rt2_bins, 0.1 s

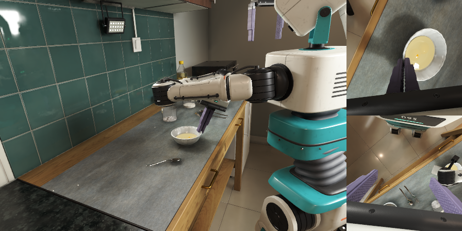R 304 8 437, 0 0 -100, 0 100 0, 128. L 349 292 52, 8 41 -91, 11 90 41, 4. Camera -477 681 456, 90 -28 -34, -32 -94 -6

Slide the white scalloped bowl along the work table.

0 128 128 128 128 128 128 0 128 124 128 128 128 128 252
